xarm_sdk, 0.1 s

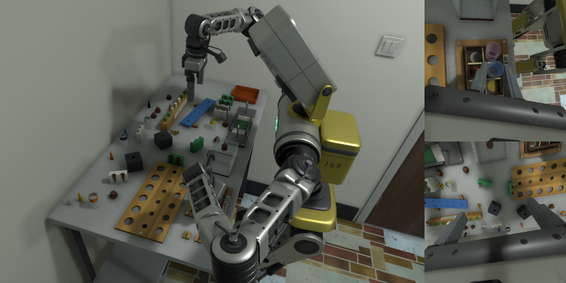R 396 -79 313, 0 0 -100, 0 100 0, 110. L 264 135 77, -20 -55 -81, -94 33 0, 27. Base. Camera 179 792 833, 13 -76 -64, -97 -22 6
right.set_servo_cartesian([395.6, -79.3, 313.2, 180.0, 0.0, -180.0])
right.set_gripper_position(850)
left.set_servo_cartesian([264.2, 135.2, 76.7, 179.7, -35.8, -109.2])
left.set_gripper_position(211)
base.move(0.0, 0.0, 0.0)

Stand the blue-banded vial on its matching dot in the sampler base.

right.set_servo_cartesian([395.6, -79.2, 313.2, 180.0, 0.0, -180.0])
left.set_servo_cartesian([263.9, 135.2, 67.3, 179.7, -35.8, -109.1])
left.set_gripper_position(182)
